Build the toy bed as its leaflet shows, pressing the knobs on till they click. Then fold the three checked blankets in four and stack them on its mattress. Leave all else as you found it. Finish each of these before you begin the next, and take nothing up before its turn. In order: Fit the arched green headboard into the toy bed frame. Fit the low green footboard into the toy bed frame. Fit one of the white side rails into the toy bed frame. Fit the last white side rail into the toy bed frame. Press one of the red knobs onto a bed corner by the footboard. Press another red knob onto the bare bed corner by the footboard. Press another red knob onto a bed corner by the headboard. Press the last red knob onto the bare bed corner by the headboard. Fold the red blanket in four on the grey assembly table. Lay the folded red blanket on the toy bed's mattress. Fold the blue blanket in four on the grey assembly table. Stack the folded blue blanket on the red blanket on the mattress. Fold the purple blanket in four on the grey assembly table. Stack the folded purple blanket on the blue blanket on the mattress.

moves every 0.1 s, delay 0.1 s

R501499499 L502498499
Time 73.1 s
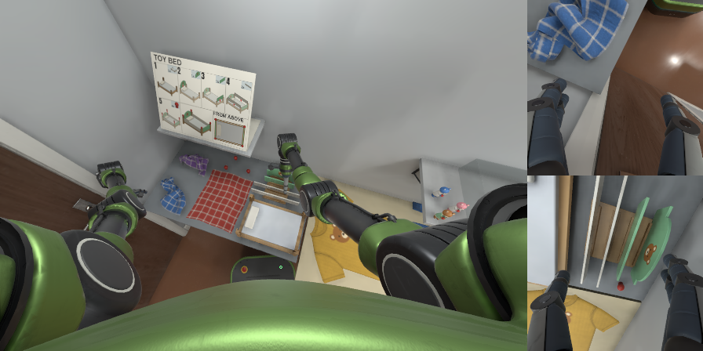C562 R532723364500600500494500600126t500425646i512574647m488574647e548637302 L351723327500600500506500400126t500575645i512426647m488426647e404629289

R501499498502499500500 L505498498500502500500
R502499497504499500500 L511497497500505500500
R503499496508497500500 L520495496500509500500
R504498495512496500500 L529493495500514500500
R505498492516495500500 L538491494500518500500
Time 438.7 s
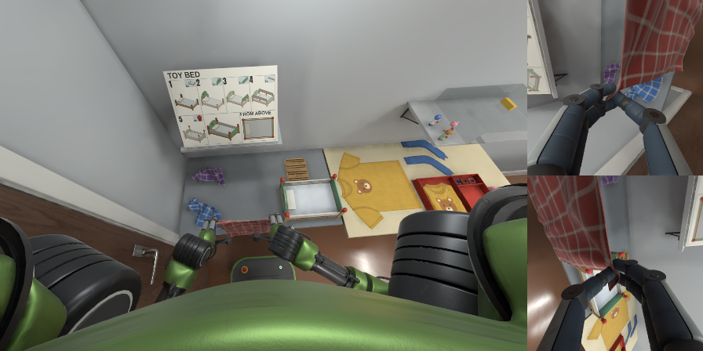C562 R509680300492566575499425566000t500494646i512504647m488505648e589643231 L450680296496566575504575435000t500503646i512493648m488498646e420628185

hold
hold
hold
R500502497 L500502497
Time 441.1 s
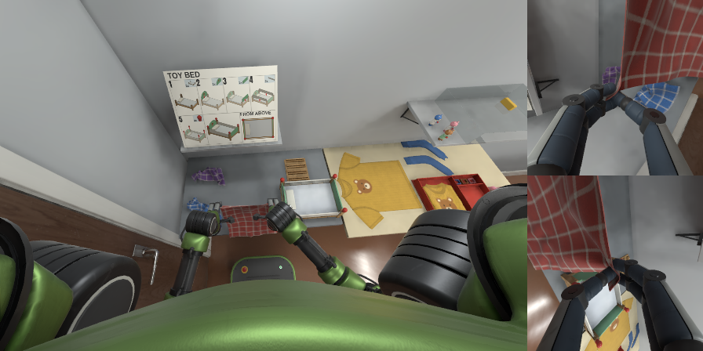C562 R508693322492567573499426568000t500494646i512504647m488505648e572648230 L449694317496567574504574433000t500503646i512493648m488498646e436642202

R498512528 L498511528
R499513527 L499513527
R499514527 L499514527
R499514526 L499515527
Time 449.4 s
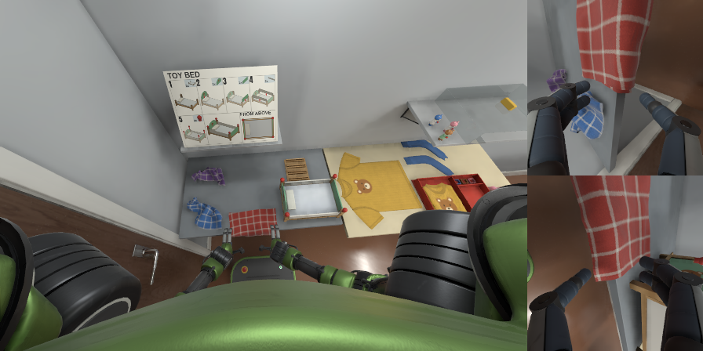C562 R512755300492567574500426567068t500457646i512542647m488542647e573649238 L454756295495567574504574433070t500544646i512457647m488457647e427645212

hold
hold
hold
hold
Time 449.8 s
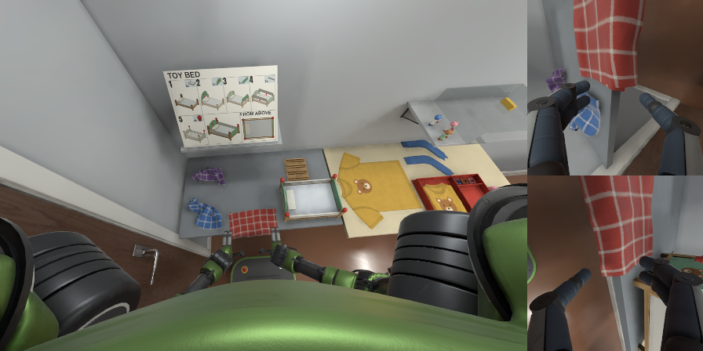C562 R512756298492567574499426567068t500457646i512542647m488542647e574648238 L454756293495567574504574433070t500544646i512457647m488457647e424644212

hold
hold
hold
R499500499501500500500 L499495501499503500500
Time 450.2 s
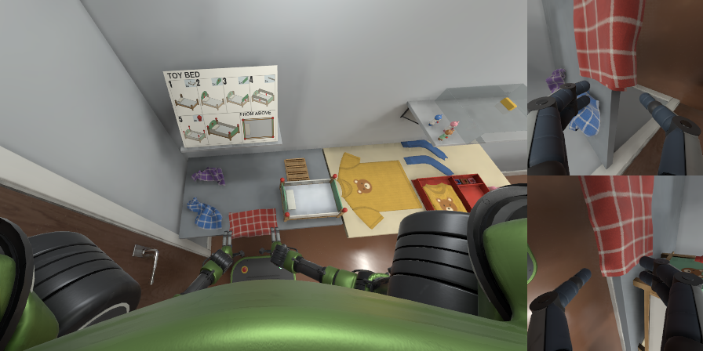C562 R512756298492567574499426567068t500457646i512542647m488542647e574648238 L454756293495567574504574433070t500544646i512457647m488457647e424644212

R498501499 L498489502497505500500
R497501498 L497481503494509500500
R496502498501500500500 L496475505491513501500
R495502497502500500500 L496472507490517501500
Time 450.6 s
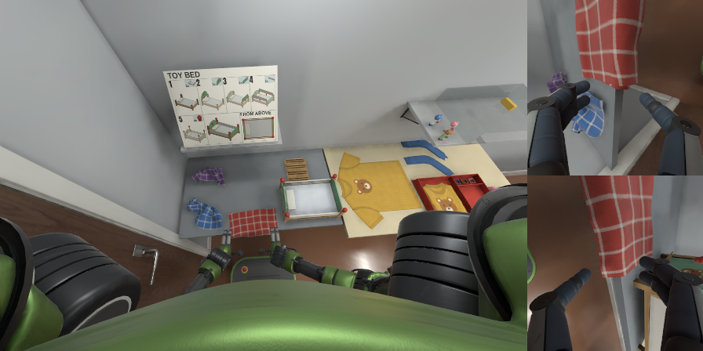C562 R512756297492567574499426567068t500457646i512542647m488542647e574649239 L454753293500570572500572430070t500544646i512457647m488457647e426643209

R494502497 L496472509489520501500
R493502497502500500500 L497477510489522501500
R492502497502501500500 L498482512490523502500
R492502497502500499500 L498487513491524502500
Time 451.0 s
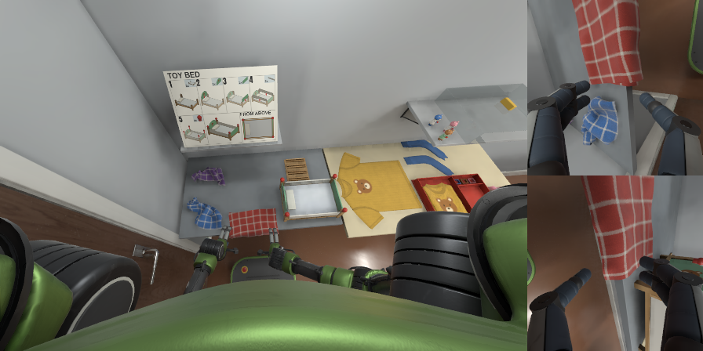C562 R510756297492565576499424565068t500457646i512542647m488542647e573649241 L453745296513577562484563424070t500544646i512457647m488457647e435643204

R492502497502500499500 L499491513492524503500
R493502497502500499500 L499492514492524503500
R493502497 L500493514492524504500
R492502497502500500500 L500493515492524505500
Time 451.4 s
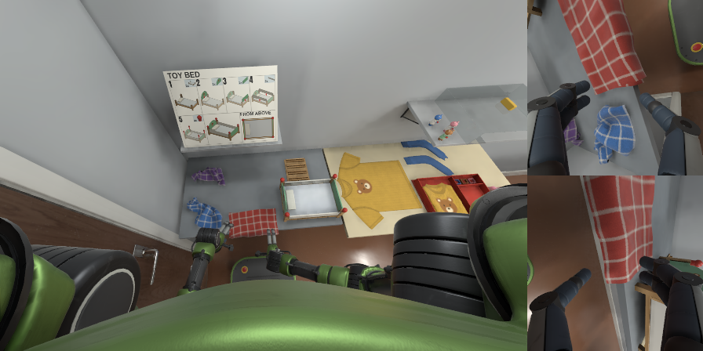C562 R508757296493563577499423563068t500457646i512542647m488542647e571649243 L453742300525583550463556425070t500544646i512457647m488457647e441645208

R492502497502500500500 L500494514493524505500
R492502497 L500494514493523506500
R492502498 L500493514494523506500
R492501499501500500500 L500493514494523506500
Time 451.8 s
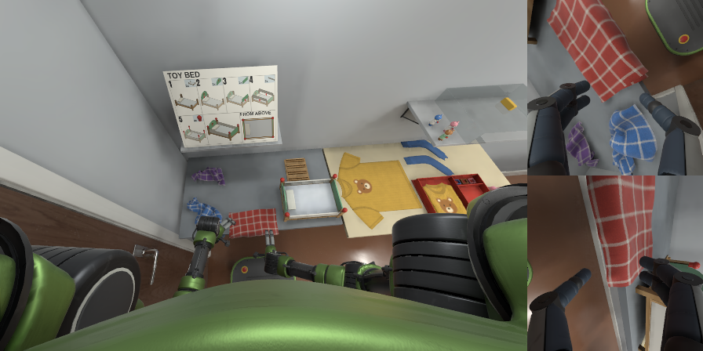C562 R505758295493562578499422562068t500457646i512542647m488542647e569650244 L453740304531588536443548433070t500544646i512457647m488457647e442647215

R492501499 L501493514494524506500
R492501499 L501493514494524507500
R492501499501500499500 L501493514495524507500
R492501499 L501493514496524508500
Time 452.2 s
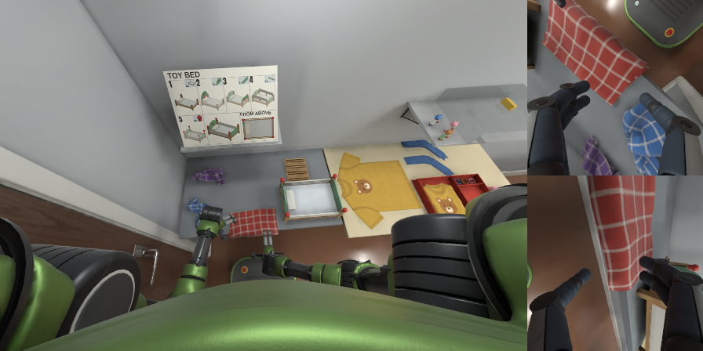C562 R503758295493561579499421561068t500457646i512542647m488542647e567650246 L453738308532592523424540448070t500544646i512457647m488457647e442649223

R492501499 L501493514496524508500
R492501500 L501493514497524508500
R492501500501500500500 L502493514497524508500
R492501500 L502494513498523508500
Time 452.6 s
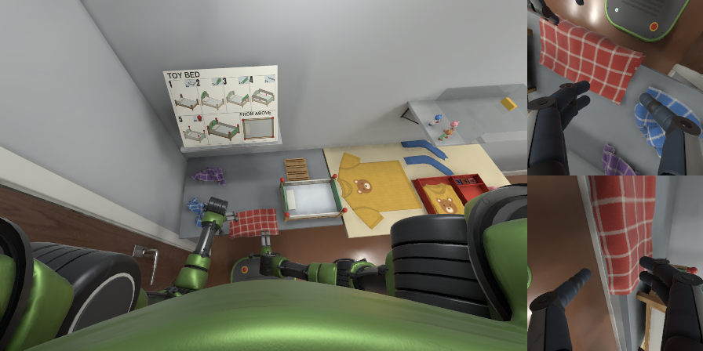C562 R500759295493561579498421561068t500457646i512542647m488542647e564651246 L453736312529595511411531468070t500544646i512457647m488457647e441651230

R492501499 L503494513498523508500
R491501499 L504496512499524507500
R491501499 L507497511500525506500
R492501499 L509500509500525504500
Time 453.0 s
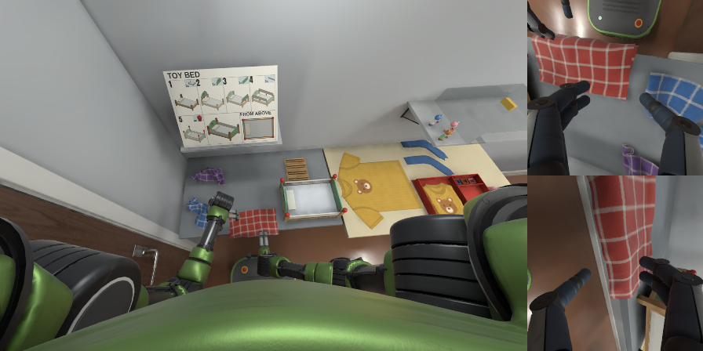C562 R498759295493560580498420560068t500457646i512542647m488542647e562651247 L454735316523597502403523491070t500544646i512457647m488457647e442651235

R492501499501500499500 L512502508500525503500
R492501499 L513503507500525502500
R492501500 L514503507501525502500
R492501500 L514504506501525502500
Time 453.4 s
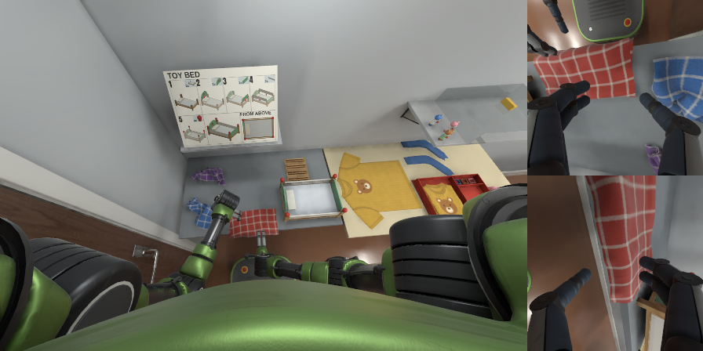C562 R495759295494560580498420560068t500457646i512542647m488542647e559651248 L457735318519598496403520517070t500544646i512457647m488457647e442651238

R492501500 L515504507501525501500
R491501499501500500500 L515504507501525501500
R492501499 L515504507501525501500
R492501499 L514504507501525501500
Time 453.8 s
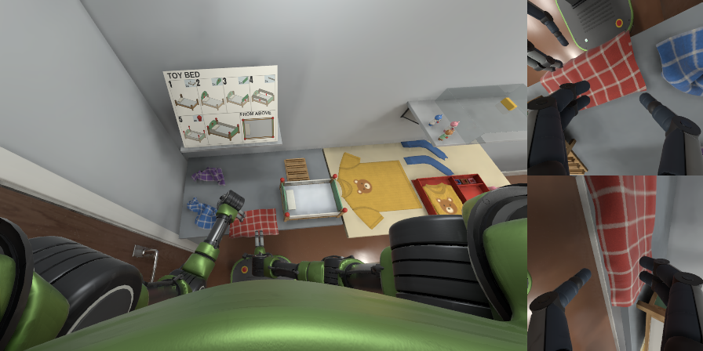C562 R493760295494559580497419559068t500457646i512542647m488542647e556651249 L462737321516598492411518542070t500544646i512457647m488457647e442651240

R492501499 L514504507501525501500
R492501499 L514504507501526501500
R492501499 L515504506501526501500
R492501499501500499500 L515503507501525501500
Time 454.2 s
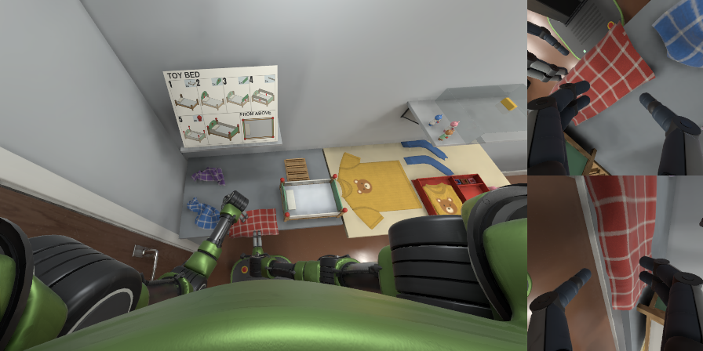C562 R490760295494559581497419559068t500457646i512542647m488542647e553651249 L466738323512599489425517564070t500544646i512457647m488457647e443651241

R492501500 L515503507502525501500
R492501500 L515504507502525501500
R492501500 L515505506502525500500
R492501499 L515507506501525500500
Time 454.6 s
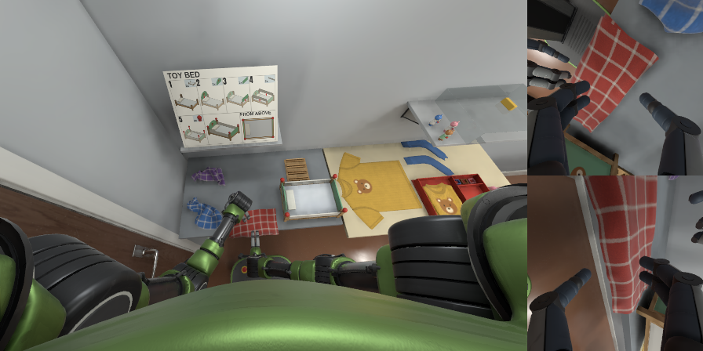C562 R488761295494558581497419558068t500457646i512542647m488542647e549651250 L470739325508599488445515582070t500544646i512457647m488457647e443651243

R491501499501500500500 L516509505501525500500
R492501499 L516512505501525500500
R492501499 L517514505501525500500
R492501499 L516515505500523500500
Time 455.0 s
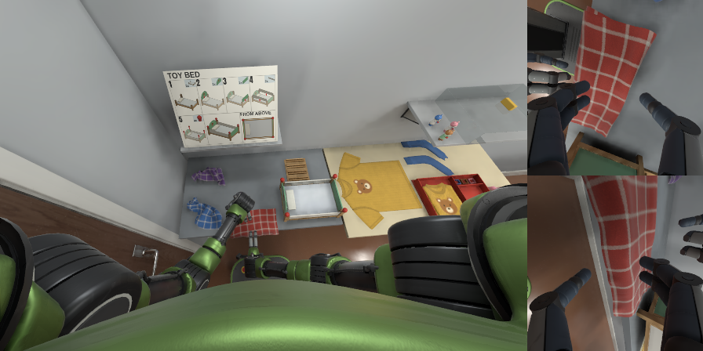C562 R485761295494558582497418558068t500457646i512542647m488542647e546651250 L475743327504599487469514594070t500544646i512457647m488457647e445651245

R494501499 L515514504500520500500
R495500499 L512511503500516500500
R497500499 L509508502500512500500
hold
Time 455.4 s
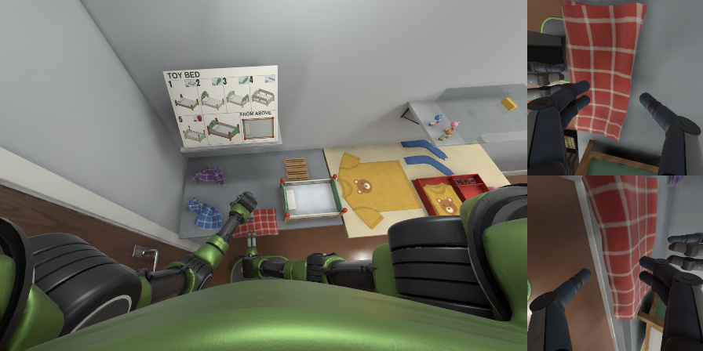C562 R483761295494558582497418558068t500457646i512542647m488542647e543651250 L479747328501599486489514598070t500544646i512457647m488457647e446651249

R499500499 L503502500
hold
L501500499
hold
hold
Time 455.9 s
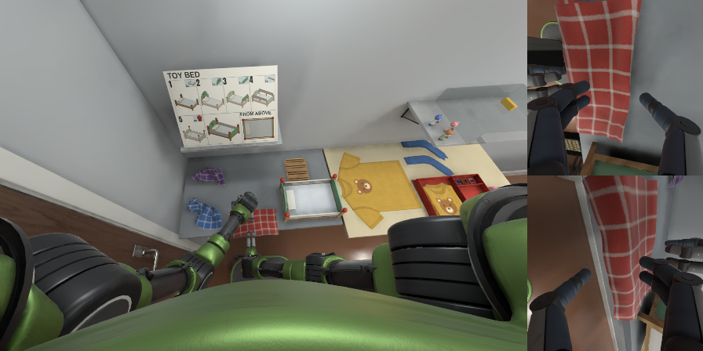C562 R483762295494558582497418558068t500457646i512542647m488542647e542651251 L480748329501599486493514599070t500544646i512457647m488457647e447651250

hold
hold
L500499498
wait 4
R500501504 L501502499
R500502508 L501506499
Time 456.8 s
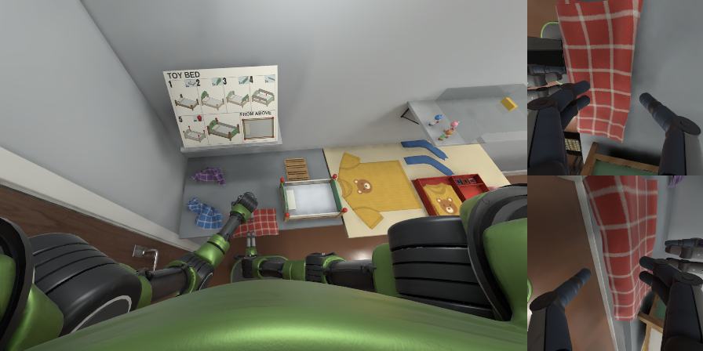C562 R483762295494558582497418558068t500457646i512542647m488542647e542651251 L480748328501599486493514599070t500544646i512457647m488457647e447651250

R500503515 L502511499499501499500
R501503520 L502514499498501499500
R500502523 L501516498497500499500
R500499523 L501516498
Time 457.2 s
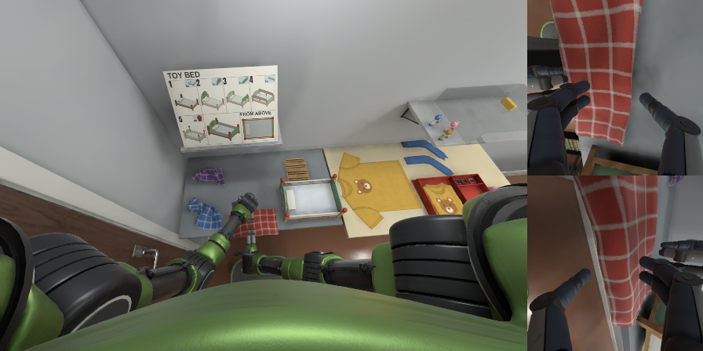C562 R483763299494558581497418558068t500457646i512542647m488542647e540650252 L481751328501599485494516599070t500544646i512457647m488457647e448651252

R499495518 L501514498
R500493511 L501510498
R500493505 L500507498
hold
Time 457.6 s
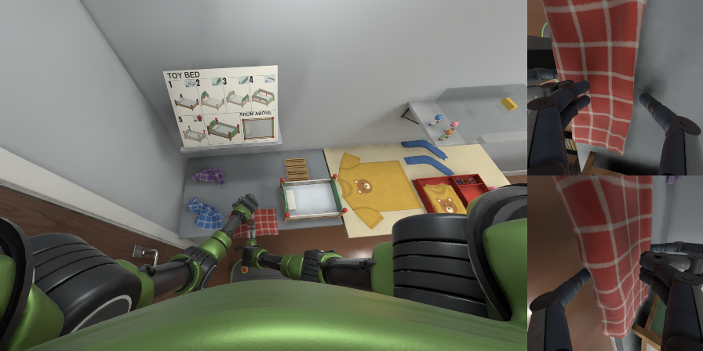C562 R483762305494558581497418558067t500457646i512541647m488541647e540650253 L481755328502599483494517598070t500544646i512457647m488457647e449650254

hold
hold
Ri500503500m500503500 L500500498
Ri500504500m500504500
hold
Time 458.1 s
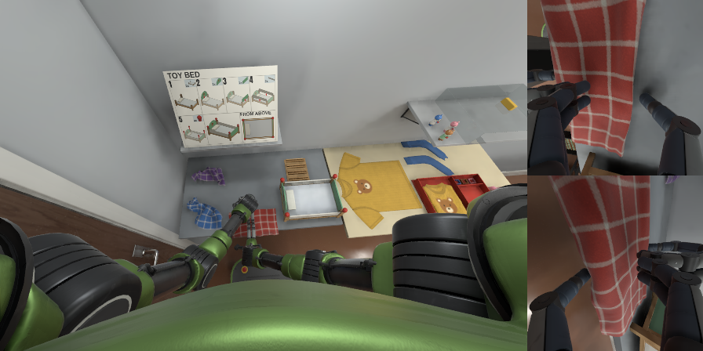C562 R483761305495558582497418558065t500457646i512539647m488539647e541650253 L481756328502598483494517598069t500544646i512458647m488458647e450650256

Rt500504500i500497500m500497500 Lt500496500i500504500m500504500
R499498498t500505500i500495500m500495500 L500500497499500501500t500488500i500512500m500512500
R500497496t500505500 Li500512500m500512500
R501496493t500505500i500495500m500495500 L500500498498500500500t500488500i500512500m500512500
R501495491t500505500i500495500m500495500 L500500499498500500500t500497499i500503499m500503499
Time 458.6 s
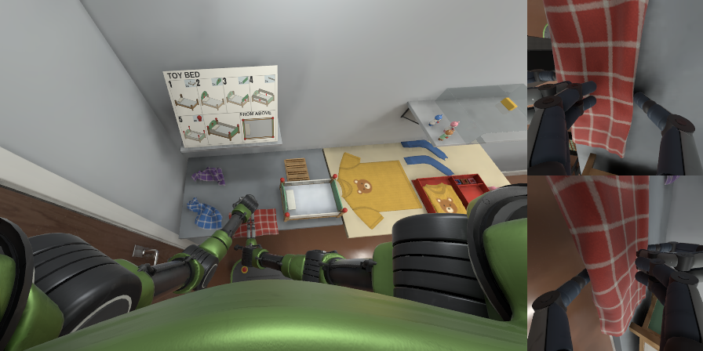C562 R482760305494558582497418557057t500461646i512535647m488535647e541651253 L481756327501598482494518598049t500534646i512468647m488467647e450650256

R501494490t500505500i500495500m500495500 L500500499497500500500t500491498i500507499m500507499
R501494490t500505500i500495500m500495500 Lt500498500i500502500m500502500
R500494491t500505500i500495500m500495500 L500500499497500500500t500492498i500506499m500506499
R501495491t500505500i500495500m500495500 L501500498t500500501i500500501m500501501
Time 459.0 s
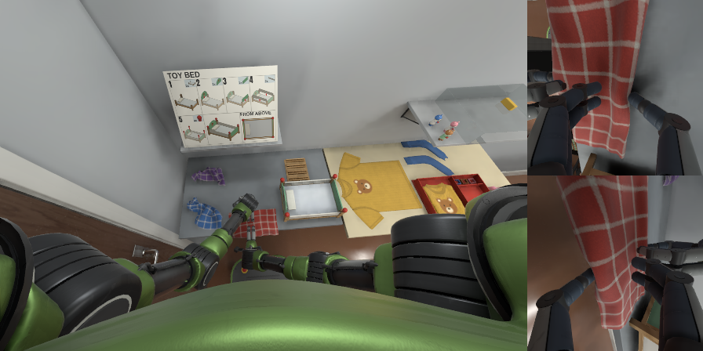C562 R483759302494558581497418558046t500467646i512530647m488530647e544651251 L481756327501598479494521598037t500527645i512473646m488473646e450650257

R501496492t500506500i500495500m500495500 L501499498497500499500
R501497493t500506500i500495500m500495500 Lt500503501i500499500
R500499495t500506500i500495500m500495500 L500499498497500500500m500499500
R500501496t500506500i500495500m500495500
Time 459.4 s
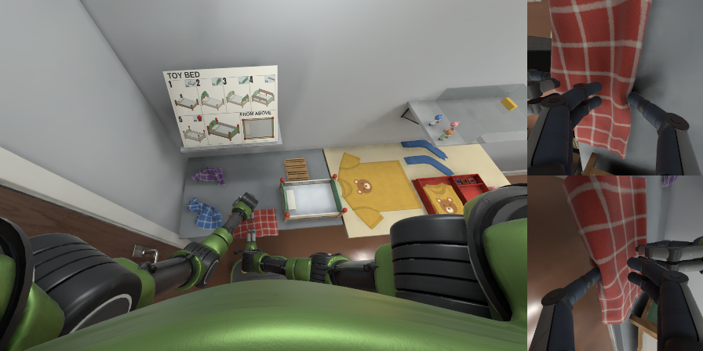C562 R483758300494558582497418558034t500474646i512524647m488524647e546651251 L481756327502597476494524597036t500527645i512474647m488474647e451650258

R500502497t500506500i500495500m500495500 L500500497498500500500
R500503497t500506500i500495500m500495500 L500500495
R500503497t500506500i500495500m500495500 L500500493
R500503496t500506500i500495500m500495500 L500500492
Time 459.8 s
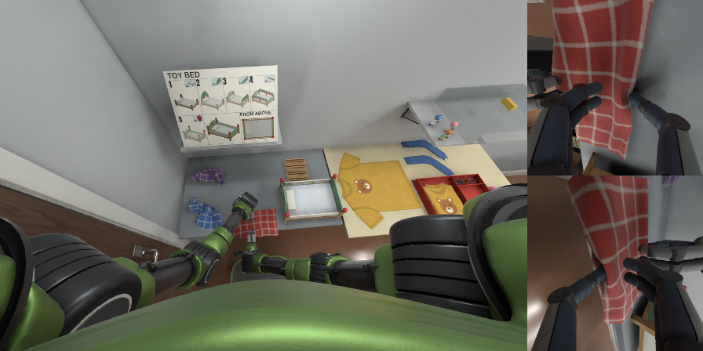C562 R483758299495558582497418558021t500481646i512519647m488519647e545651251 L481756326502597475494526596037t500528645i512474646m488473647e451650258

R500503496t500506500i500495500m500495500 L501500492t500499500
R501503496t500506500i500495500m500495500 L501500493
R501503497t500506500i500495500m500495500 L501500493
R501503497t500506500i500495500m500495500 L500500494
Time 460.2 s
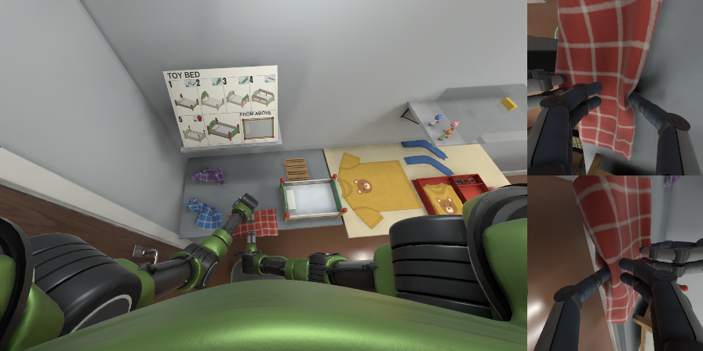C562 R483759298494558582497418557009t500487646i512513647m488513647e544651251 L481756324502597474494526596037t500528645i512474646m488473647e450650257

R500504497t500506500i500494500m500495500 L500500495
R500504496t500506500i500494500m500495500
Rt500506500i500494500m500495500
R500502497t500506500i500494500m500494500
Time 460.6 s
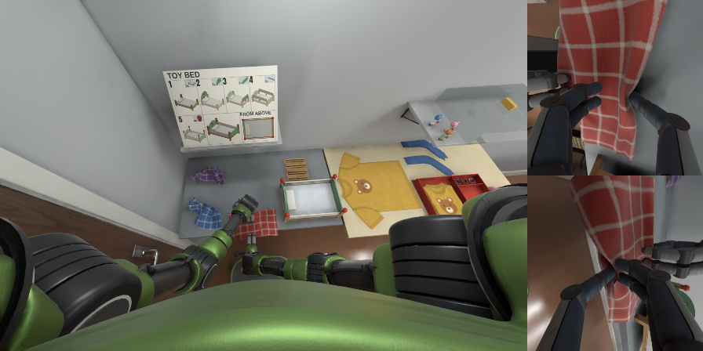C562 R483761297494558582497418557000t500493646i512508647m488509647e543651251 L481756323502597474494526596037t500528645i512474646m488473647e450650255

Rt500505499i500493499m500493499
Rt500503498i500492498m500492499
Rt500509496i500493497m500494497
Rt500515493i500488495m500490495 Lt500499501
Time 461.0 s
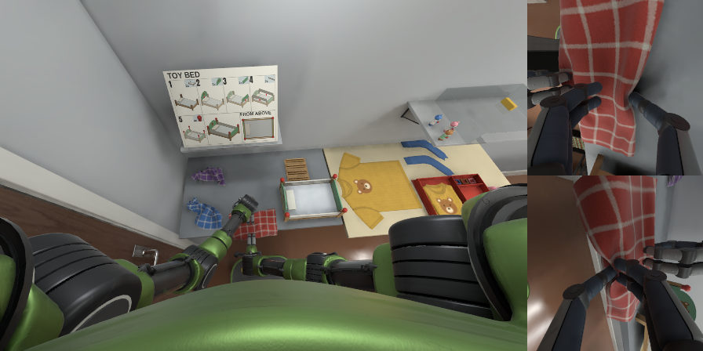C562 R483761297494558582497418558000t500493648i512506648m488506648e543651251 L481756323502597474494526596037t500528645i512474646m488473647e450650255

Rt500521489i500485492m500486492
Rt500521489i500484492
Rm500485493
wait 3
Rt500515492i500489494m500490495 L500501499t500493500i500504501m500505500
R500500498t500492499i500510500m500510500 L500501501
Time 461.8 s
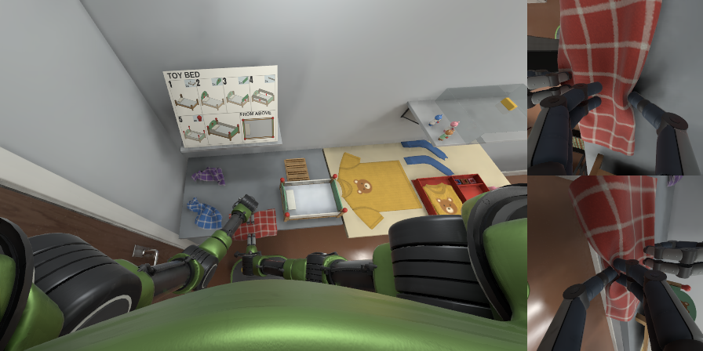C562 R483761297494558582497418558000t500495647i512506648m488506647e543651251 L481756323502597475494525597036t500527646i512474646m488473647e450650255

R500499498t500472501i500533500m500531501 L500501502t500493499i500504500m500505500
Rt500459499i500540499m500538500 L500501503t500493500i500506500m500505500
R500499498t500462499i500535499m500535499 L500501504t500494500i500506500m500505500
Rt500478498i500519498m500520498 L500500504t500494500m500505500
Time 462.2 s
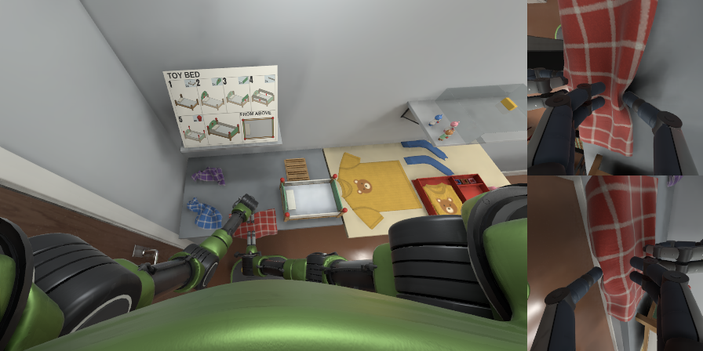C562 R483761297494558582497418558052t500466647i512535648m488534648e543651251 L481756324502597474494526596022t500518646i512479647m488479647e450650256

R500500497 L500500504t500494500i500506500m500505500
R500501497m500503499 L500500504t500494500i500506500m500505500
L500500504t500494500i500506500m500505500
R500502498 L500500504t500494500i500506500m500505500
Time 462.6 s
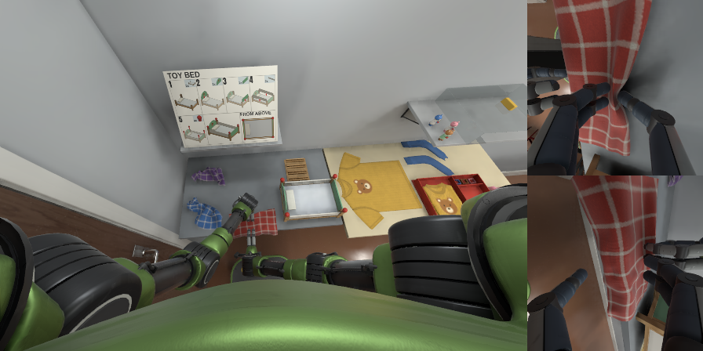C562 R483761296495558582497418558079t500451646i512548647m488548647e543651251 L481757325502597474494526596009t500511646i512486647m488485647e451650258

L500500503t500494500i500506500m500506500
R501502498 L500501503t500494500i500506500m500506500
R501502499 Lt500494499i500507499m500506499
R501503500 L500500502i500508499m500507499
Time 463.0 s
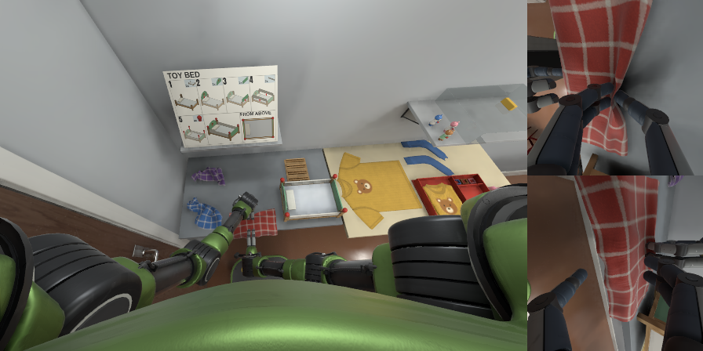C562 R483762296494558582497418558079t500451646i512548647m488548646e542651251 L481757327502597474494526596000t500507647i512490648m488489648e451650259

R500504501 Lt500497498i500504498m500508499
R500504501 Lt500493497i500507497m500505498
R500504501 Lt500486494i500512495m500509496
R500504502 Lt500480490i500516493m500513493
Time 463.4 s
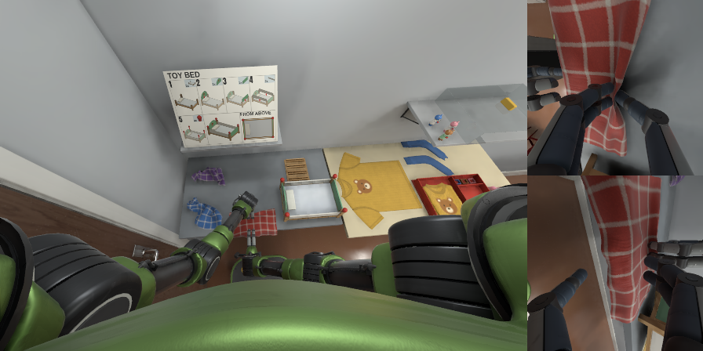C562 R483763296494558582497418558079t500451646i512548647m488548646e540650251 L481757327502597474494526596000t500507647i512491648m488491648e451649260

R500503503 Lt500479489i500517492m500515493
R500503504
R500503504
R500503505 L501499501
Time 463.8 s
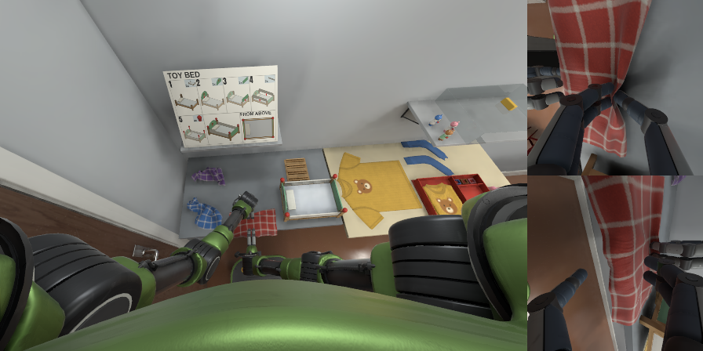C562 R483764297494558582497418557079t500451646i512548647m488548646e538650252 L481757327502597474494526596000t500506647i512491648m488491647e451649260

R500503505 L501499502
R499502505 L500498504
R499501506 L500497505
R500499508 L500496506i500516493
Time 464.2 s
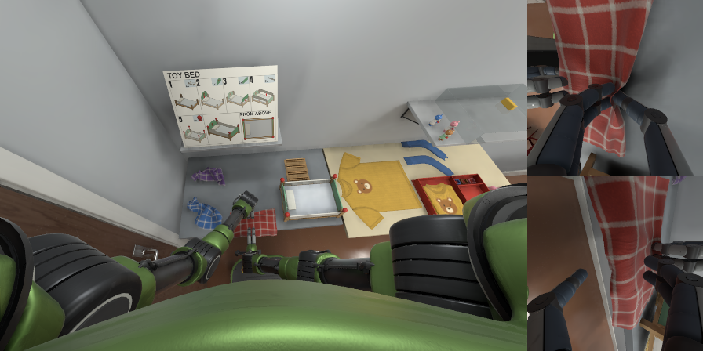C562 R483765299494558582497418558079t500451646i512548647m488548646e536650253 L481757328502597474494526596000t500504646i512491647m488491647e452649261

R500498510 L500495507
R500498510 L500495507
R500499509 L499495507
R499500509 L499496507
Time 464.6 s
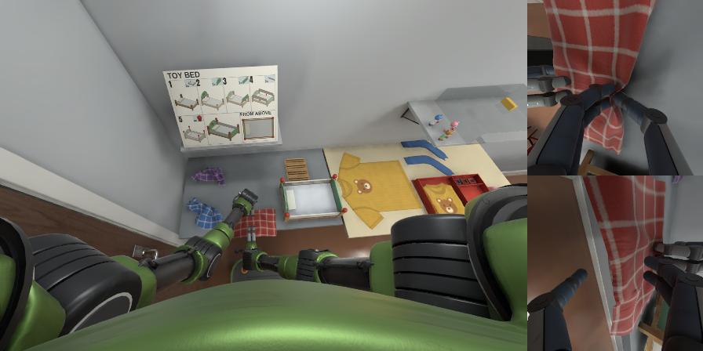C562 R483765302494558581497418558079t500451646i512548647m488548646e536650253 L481755330502597474494526596000t500504646i512492647m488491647e452649262

R500500508 L499496506
R499500509 L500497506
R500500509 L500497504
R499500509 L500498503
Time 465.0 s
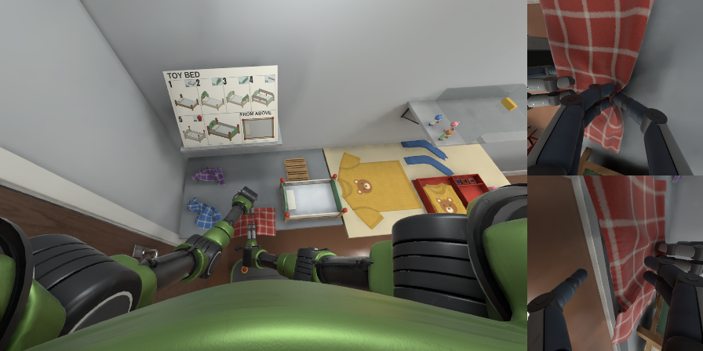C562 R483765305495558581497418558079t500451646i512548647m488548646e535649254 L481754332502597474494526596000t500504646i512492647m488491647e452649263

R500499509
R500499508
R500499507
R500498506
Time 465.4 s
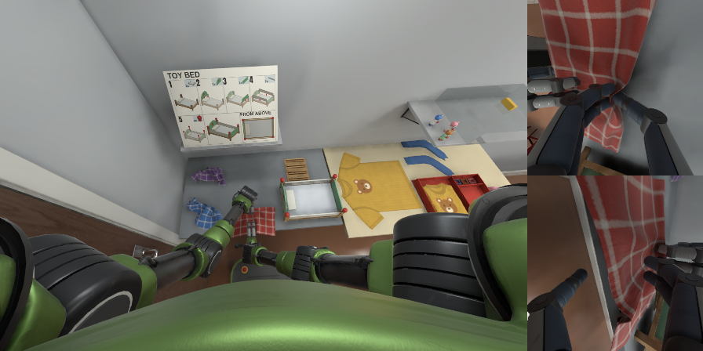C562 R482765308494558582497418558079t500451646i512548647m488548646e533649256 L481754333502597474494526596000t500504646i512492647m488491647e452648264

R500497505
R500496504
R500495502 L501499499
R500494500
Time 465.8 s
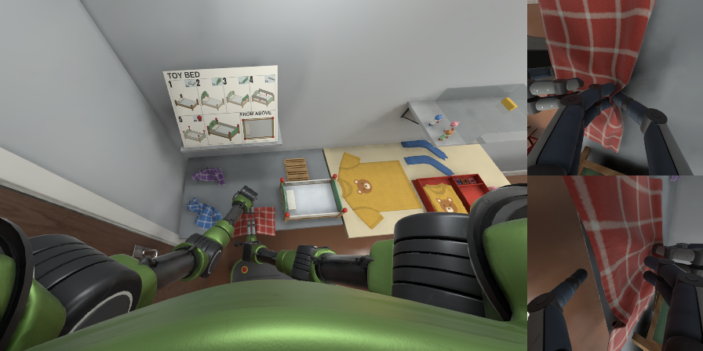C562 R482764310494558582497418558079t500451646i512548647m488548646e534649256 L481754333502597474494526596000t500504646i512492647m488491647e452648264

R500494499
R500494498
R500495498
hold
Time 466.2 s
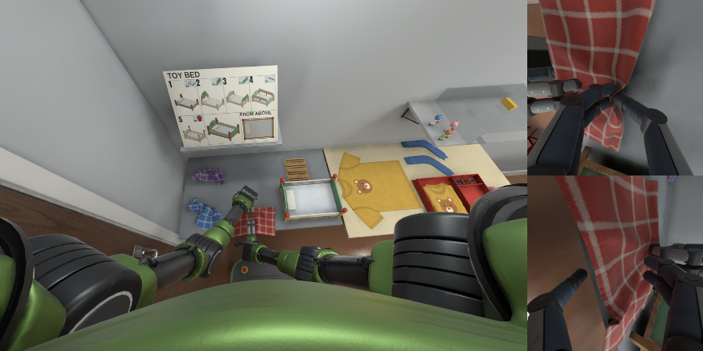C562 R482763309495558581497418558080t500451646i512548647m488548646e536650255 L481754333502597474494526596000t500504646i512492647m488491647e452648264

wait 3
L500500499
R500499498 L500501498499500500500
R500499497 L500503496498500500500
R501499495 L500505495497500500500
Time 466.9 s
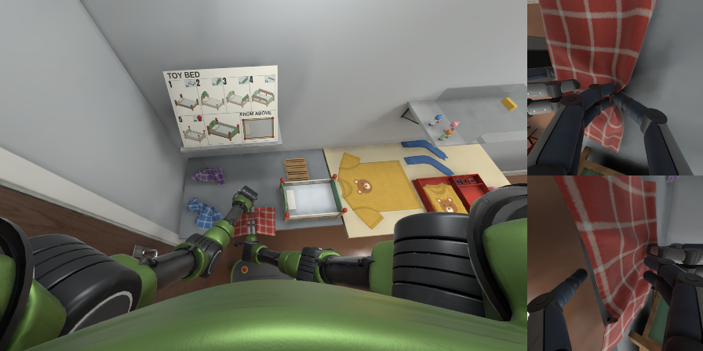C562 R482762309494558582497418558080t500451646i512548647m488548646e537650255 L481754333502597474494526596000t500504646i512492647m488491647e452648264

R501499495 L501506493497500500500
R501498494 L501505491497500500500
R501497494 L501503489497500500500
R500496494 L501502488
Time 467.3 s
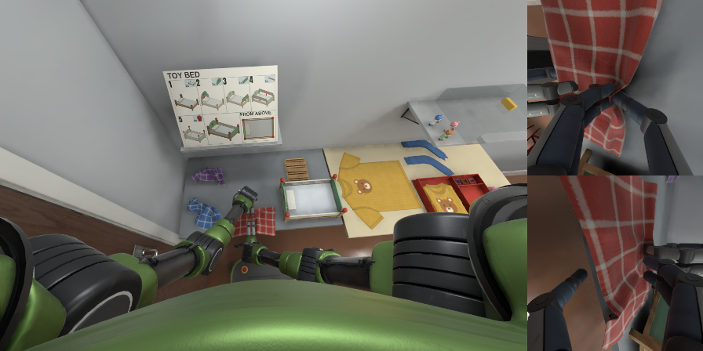C562 R482762308494558582497418558080t500451646i512548647m488548646e538650254 L481756331502596471494529596000t500504646i512492647m488491647e453648265

R500496495 L500501489498500500500
R500496496 L500500490498500500500
R501497497 L500500492
L501500494
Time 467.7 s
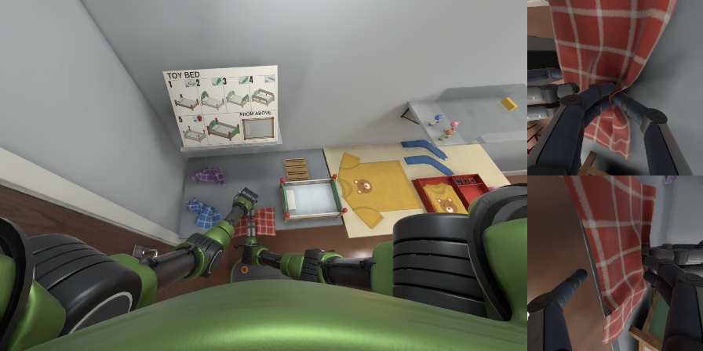C562 R482761307494558582497418558080t500451646i512548647m488548646e540650253 L481756328502595469494531595000t500504646i512492647m488491647e453648264

R500498498 L501500496
hold
hold
hold
